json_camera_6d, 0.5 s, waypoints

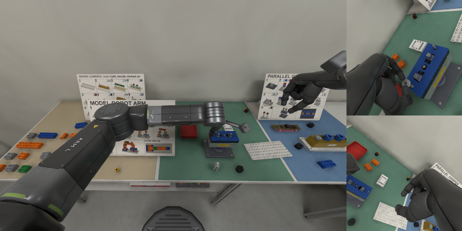R 364 -31 388, 0 71 71, 1 -71 71, 10, tips 15 29 125, 15 64 126, 6 43 74, -10 40 66, -21 39 59. L 192 75 584, 0 70 71, -51 61 -61, 5, tips 18 -32 107, 18 -60 109, 7 -45 64, -10 -42 57, -22 -42 52. Base. Head 0 45. Camera 1468, 0 -71 -71
{"right": {"position": [0.364, -0.031, 0.388], "rotation": [-1.000, -0.009, 0.008, 0.012, -0.708, 0.706], "gripper": 0.010, "thumb": [0.015, 0.029, 0.125], "index": [0.015, 0.064, 0.126], "middle": [0.006, 0.043, 0.074], "ring": [-0.010, 0.040, 0.066], "little": [-0.021, 0.039, 0.059]}, "left": {"position": [0.192, 0.075, 0.584], "rotation": [0.862, 0.359, -0.358, -0.508, 0.611, -0.607], "gripper": 0.005, "thumb": [0.018, -0.032, 0.107], "index": [0.018, -0.060, 0.109], "middle": [0.007, -0.045, 0.064], "ring": [-0.010, -0.042, 0.057], "little": [-0.022, -0.042, 0.052]}, "base": [0.000, 0.000, 0.000], "head": [0.001, 0.784]}

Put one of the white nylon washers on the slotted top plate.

{"right": {"position": [0.365, -0.031, 0.389], "rotation": [-1.000, -0.009, 0.008, 0.012, -0.708, 0.706], "gripper": 0.009, "thumb": [0.016, 0.029, 0.125], "index": [0.015, 0.064, 0.126], "middle": [0.006, 0.043, 0.074], "ring": [-0.010, 0.040, 0.066], "little": [-0.022, 0.040, 0.059]}, "left": {"position": [0.191, 0.081, 0.592], "rotation": [0.862, 0.360, -0.358, -0.508, 0.611, -0.607], "gripper": 0.000, "thumb": [0.018, -0.035, 0.105], "index": [0.019, -0.056, 0.106], "middle": [0.007, -0.045, 0.064], "ring": [-0.010, -0.042, 0.058], "little": [-0.021, -0.041, 0.053]}, "base": [0.000, 0.000, 0.000], "head": [0.000, 0.784]}
